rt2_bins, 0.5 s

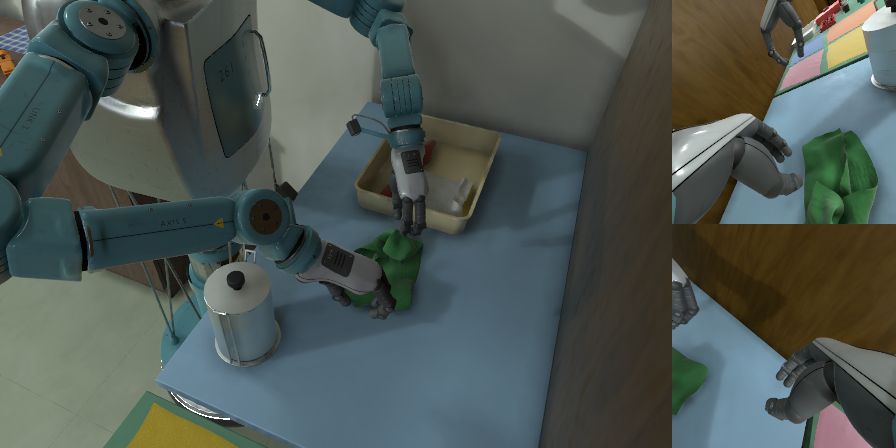R 434 -327 983, 11 17 -98, 99 -4 11, 29, tips 15 25 124, 21 69 126, 4 69 125. L 459 -86 927, -1 -5 -100, -51 86 -4, 28, tips 16 -25 125, 21 -68 126, 4 -69 125. Base. Camera 519 -775 1582, -19 69 -70, 97 26 0

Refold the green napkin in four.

0 128 128 128 128 128 128 179 128 128 128 128 128 128 128 128 128 123 117 121 130 127 143 177 128 129 128 128 128 128 128 128 128 128 128 128
